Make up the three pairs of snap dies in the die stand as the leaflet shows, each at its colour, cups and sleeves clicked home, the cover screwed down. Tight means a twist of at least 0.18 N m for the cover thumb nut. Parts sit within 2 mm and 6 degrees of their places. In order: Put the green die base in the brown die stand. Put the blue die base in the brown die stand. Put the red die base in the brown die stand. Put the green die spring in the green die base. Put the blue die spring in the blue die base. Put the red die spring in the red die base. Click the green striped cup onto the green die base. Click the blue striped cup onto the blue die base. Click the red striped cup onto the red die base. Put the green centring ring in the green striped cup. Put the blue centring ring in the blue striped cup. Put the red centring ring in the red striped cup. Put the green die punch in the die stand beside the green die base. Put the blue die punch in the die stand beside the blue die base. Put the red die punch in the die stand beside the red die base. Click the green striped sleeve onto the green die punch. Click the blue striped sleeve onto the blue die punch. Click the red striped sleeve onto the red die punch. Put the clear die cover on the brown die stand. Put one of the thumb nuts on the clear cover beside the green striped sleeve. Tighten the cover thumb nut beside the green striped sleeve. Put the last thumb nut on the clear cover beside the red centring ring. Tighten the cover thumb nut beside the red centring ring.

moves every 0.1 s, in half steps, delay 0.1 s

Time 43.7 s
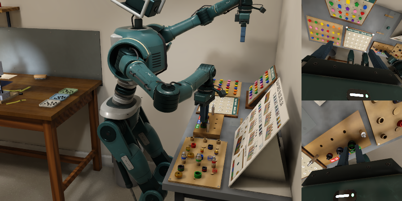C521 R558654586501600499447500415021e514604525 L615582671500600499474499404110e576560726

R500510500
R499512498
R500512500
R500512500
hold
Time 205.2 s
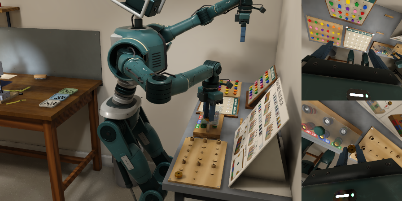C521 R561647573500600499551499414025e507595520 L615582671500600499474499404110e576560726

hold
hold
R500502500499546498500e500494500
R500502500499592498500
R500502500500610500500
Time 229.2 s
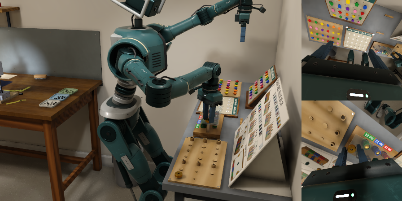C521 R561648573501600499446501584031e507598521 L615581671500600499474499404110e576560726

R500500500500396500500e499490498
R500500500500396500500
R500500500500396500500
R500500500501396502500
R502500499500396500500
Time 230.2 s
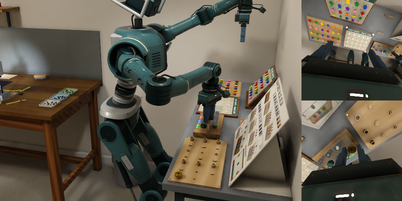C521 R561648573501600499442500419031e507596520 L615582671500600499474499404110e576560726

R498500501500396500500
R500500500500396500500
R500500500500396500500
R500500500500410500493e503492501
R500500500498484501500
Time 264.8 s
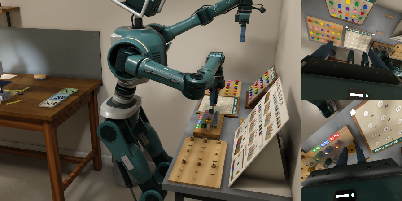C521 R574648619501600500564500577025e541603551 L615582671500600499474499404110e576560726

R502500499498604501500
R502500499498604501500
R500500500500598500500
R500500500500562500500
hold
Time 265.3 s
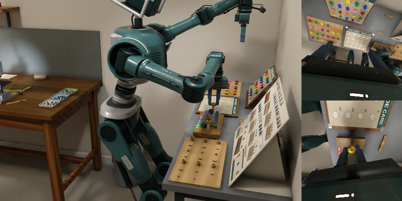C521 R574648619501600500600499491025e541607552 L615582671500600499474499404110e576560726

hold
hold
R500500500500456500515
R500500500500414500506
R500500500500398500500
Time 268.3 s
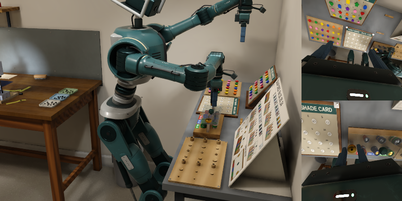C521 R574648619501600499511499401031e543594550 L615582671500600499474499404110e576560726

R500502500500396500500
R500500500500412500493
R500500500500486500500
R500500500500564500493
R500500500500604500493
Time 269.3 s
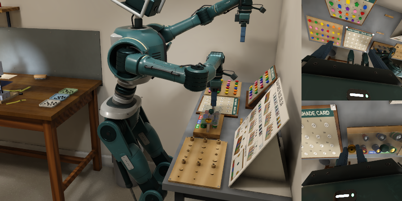C521 R574648618501600499481499402025e542595550 L615582671500600499474499404110e576560726

R500500500500610500500
R500500500500612500500
R500500500500610500500
R500500500499610498500
R500500500499610498500
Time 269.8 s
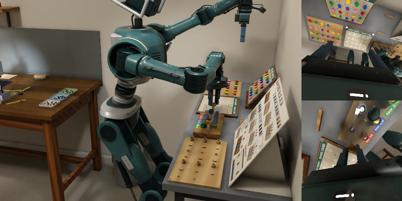C521 R574648618501600500406500466025e542597550 L615582671500600499474499404110e576560726

R500500500500610500500
R501500502500610500500
R501500502500612500500
R500500500500612500500e500502500
R500500500500612500500
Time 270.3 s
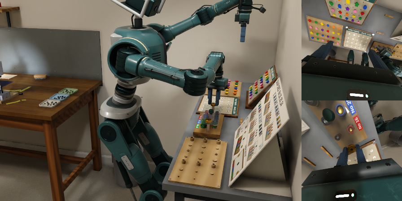C521 R574648619501600499422501563025e542599551 L615582671500600499474499404110e576560726

R500500500500614500500
R500500500500606500500
R500500500500564500500
R500500500500524500500
hold
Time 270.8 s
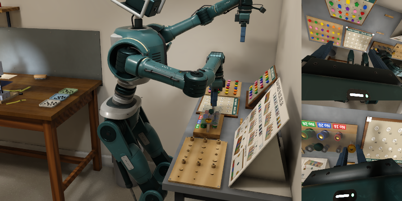C521 R574648618501600500497500600026e542601551 L615582671500600499474499404110e576560726

hold
R500500500500502500514
R500500500500502500508
hold
hold
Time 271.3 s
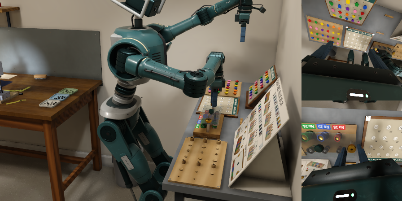C521 R574648618501600500502500600033e542601551 L615582671500600499474499404110e576560726

hold
hold
R500484500500500500540
R498462501500500500540
R496438502500500500540
R493422503498500501540e506440500
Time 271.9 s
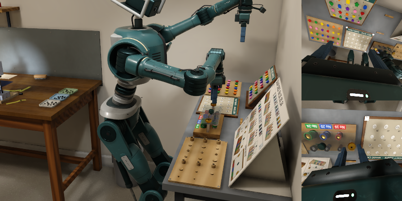C521 R574644618501600500503500600033e542599551 L615582671500600499474499404110e576560726

R481416506498500501540e506424500
R467422509500500500540e498418496
R459440510500500500540e497444497
R459456510e499468503
R465476510e500482504
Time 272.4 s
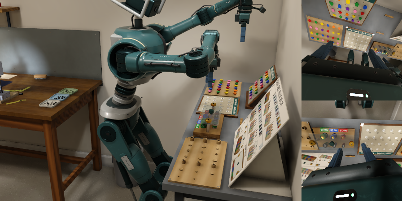C521 R567623621501600499503501600062e543582551 L615581671500600499474499404110e576560726

R477488507e499494498
R488494503e500498500
hold
hold
hold
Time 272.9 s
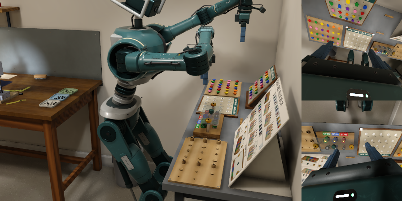C521 R562621622501600499503501600080e543579551 L615582671500600499474499404110e576560726

hold
hold
hold
hold
hold
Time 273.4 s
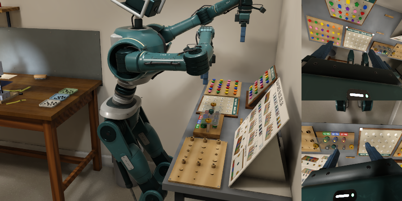C521 R562620622501600499503501600080e543579551 L615582671500600499474499404110e576560726

hold
hold
hold
hold
hold
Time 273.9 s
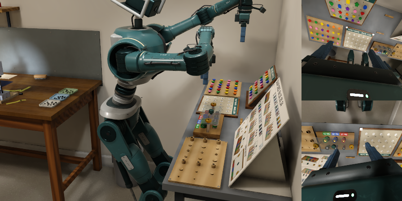C521 R562621622501600499503501600080e543579551 L615582671500600499474499404110e576560726

done
